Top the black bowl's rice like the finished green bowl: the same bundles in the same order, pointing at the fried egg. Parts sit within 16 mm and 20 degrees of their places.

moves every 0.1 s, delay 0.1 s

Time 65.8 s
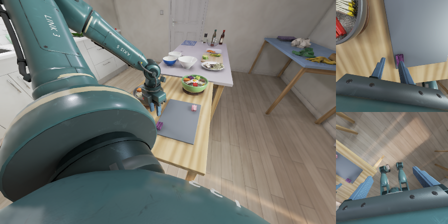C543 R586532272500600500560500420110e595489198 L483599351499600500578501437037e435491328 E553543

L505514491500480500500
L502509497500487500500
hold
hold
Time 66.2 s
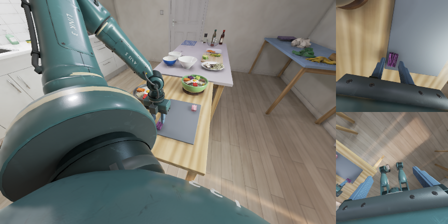C543 R586532272500600500560500420110e595489198 L486605345499600500593501464037e443490332 E553543

hold
L500506498500499500500
L501511496500498500500
L501514496
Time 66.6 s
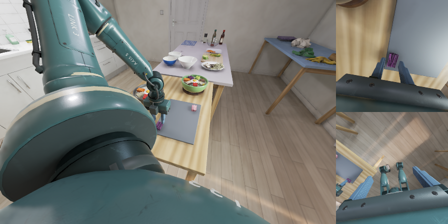C543 R586532272500600500560500420110e595489198 L486606345500600500594500466037e444490333 E553543

L500515498
L500513500
L500509501
L500506500
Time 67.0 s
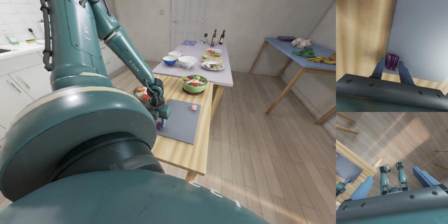C543 R586532272500600500560500420110e595489198 L486613344500600500594500467037e448494338 E553543

L500504500
hold
hold
L500499501
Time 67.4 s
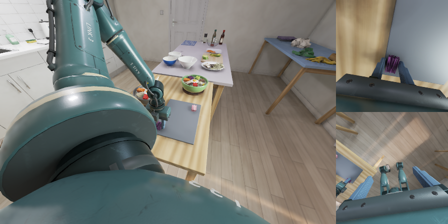C543 R586532272500600500560500420110e595489198 L486614344499600500594501467037e449494338 E553543

L500498501499500499500
L500498500
L500499500500500500500
hold
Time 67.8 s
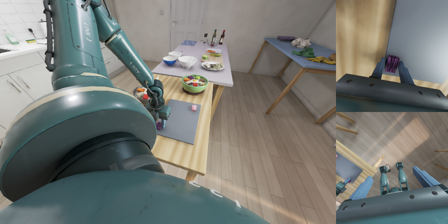C543 R586532272500600500560500420110e595489198 L486614344500600499594499467037e447494338 E553543

hold
L500500500500500500497
L500500500500500500496
hold
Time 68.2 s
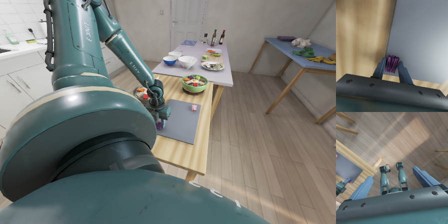C543 R586532272500600500560500420110e595489198 L486613344500600500594500467033e448494338 E553543

L500500500500500500497
hold
L500500500500500500497
hold
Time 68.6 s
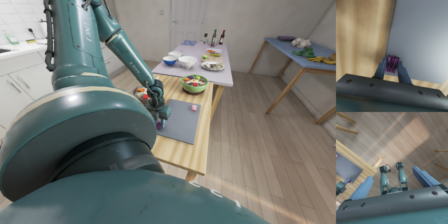C543 R586532272500600500560500420110e595489198 L486613344500600500594500467028e448494338 E553543

hold
L500499500
L500493500500500500497
L499486501500499500496
L497475507500497500509
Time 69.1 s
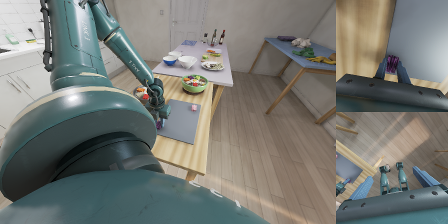C543 R586532272500600500560500420110e595489198 L486611344500600500594500467027e447493337 E553543

L494466516500495500500
L490465530500492500500
L486469542500489500500
L483476550500488500500
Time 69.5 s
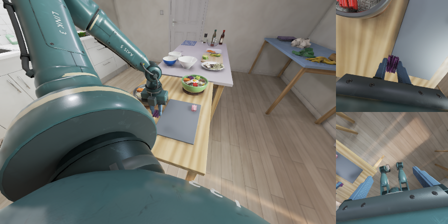C543 R586532272499600500560500420110e595489198 L483597354501600500597499477027e438489329 E553543

L482482552500489501500
L482486554500488501500
L482489555501488500500
L481493555501488500500
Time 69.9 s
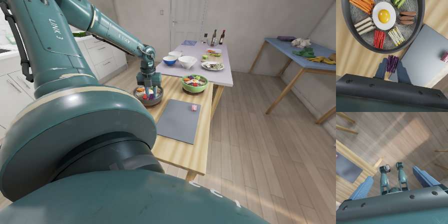C543 R586532272500600500560500420110e595489198 L475589378500600499600500495027e433493329 E553543

L481496555500488501500
L482500555501488500500
L482504554501488500500
L485509546501488500500
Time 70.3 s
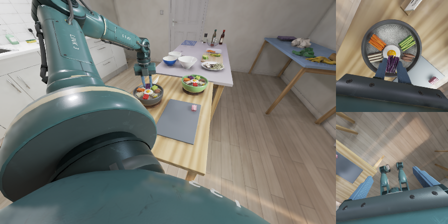C543 R586532272500600500560500420110e595489198 L467588402501600499599499513027e435503338 E553543

L488513535501488501500
L493513521501491501500
L497511509501494500500
L499505503501496500500
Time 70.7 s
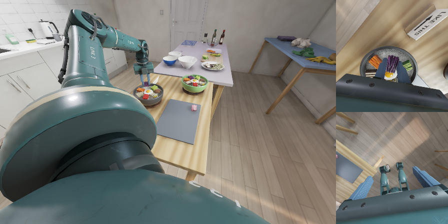C543 R586532272500600500560500420110e595489198 L462593414500600499596500528027e441514346 E553543

L500501501
L500500500500500500500
hold
L500501500
L501502501
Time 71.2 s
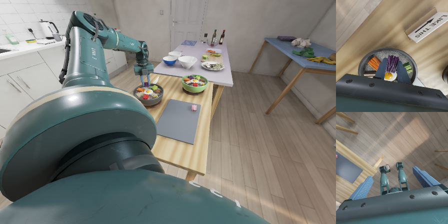C543 R586532272500600500560500420110e595489198 L462594415500600500595500531027e441515347 E553543

L501504502
L500505501
L500505500
L500505500
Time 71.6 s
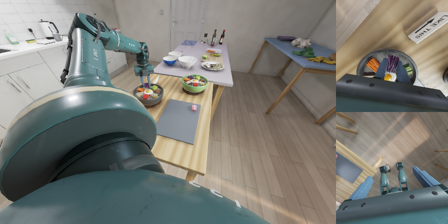C543 R586532272500600500560500420110e595489198 L462596415500600500595500531027e442516347 E553543

L500505500
L500504500
L501504500
L501505500
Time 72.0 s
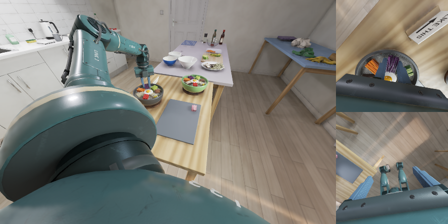C543 R586532272500600500560500420110e595489198 L462598415500600500595500531027e442517348 E553543

L500505500
L500504500
L500503500
hold
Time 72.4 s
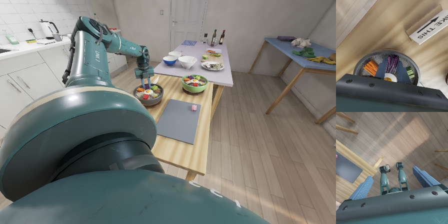C543 R586532272500600500560500420110e595489198 L462600415500600500595500531027e442517348 E553543

L500500500
hold
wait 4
L500500500500500500510
hold
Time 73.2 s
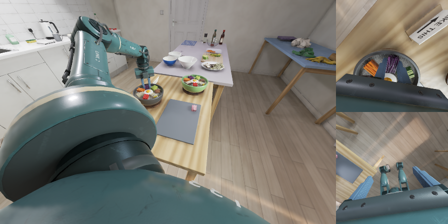C543 R586532272500600500560500420110e595489198 L462600415500600500595500531027e442517348 E553543

hold
hold
hold
L500495500
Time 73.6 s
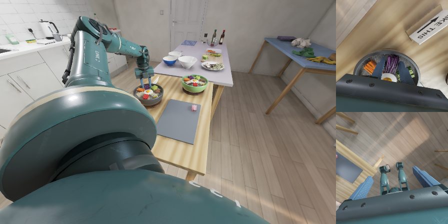C543 R586532272500600500560500420110e595489198 L462600415500600500595500531037e442517348 E553543

L500489500
L500477498
L501465494
L504456486
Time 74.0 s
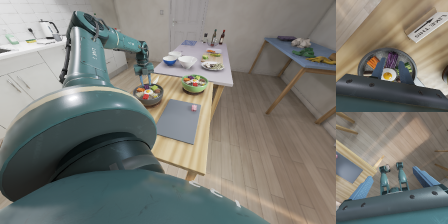C543 R586532272500600500560500420110e595489198 L462592415500600500595500531037e441515347 E553543

L507453478
L508454472
L509456469
L508463471
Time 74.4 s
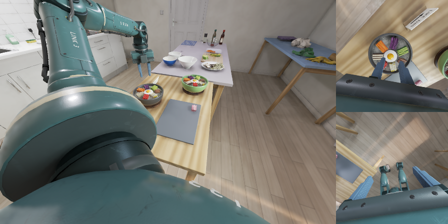C543 R586532272499600500560500420110e595489198 L466572405500600501595500531037e437502338 E553543

L507469476
L505478485
L502486492
L501493497
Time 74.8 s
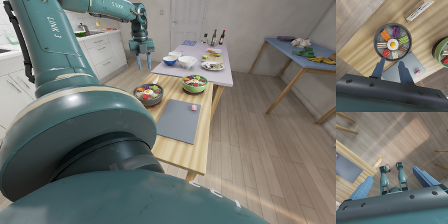C543 R586532272500600500560500420110e595489198 L468559396500600501595500531037e434492330 E553543

hold
hold
hold
hold
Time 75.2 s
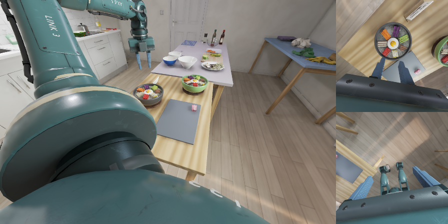C543 R586532272500600500560500420110e595489198 L468558395500600500595500531037e434492329 E553543

hold
hold
hold
hold
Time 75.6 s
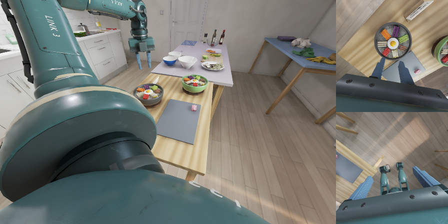C543 R586532272500600500560500420110e595489198 L468558395500600500595500531037e434492329 E553543

hold
hold
hold
hold
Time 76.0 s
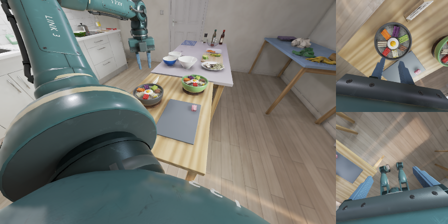C543 R586532272500600500560500420110e595489198 L468558395500600500595500531037e434492329 E553543

done
